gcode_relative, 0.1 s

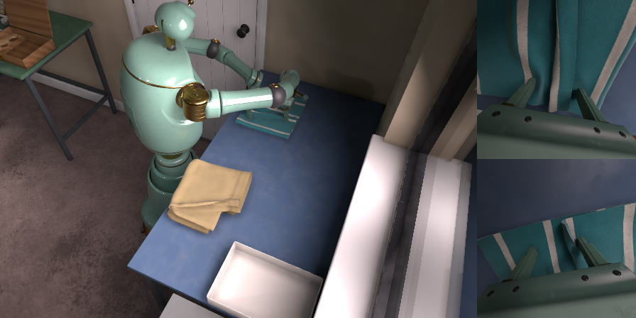R 592 -145 24, 6 -8 -99, -78 -62 1, 80. L 437 -43 21, 0 0 -100, -79 -62 0, 79. Base. Camera -271 -1247 1338, 29 56 -77, 89 -46 0

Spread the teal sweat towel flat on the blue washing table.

T2 G91 G1 X-2.5 Y-1.6 Z0.8
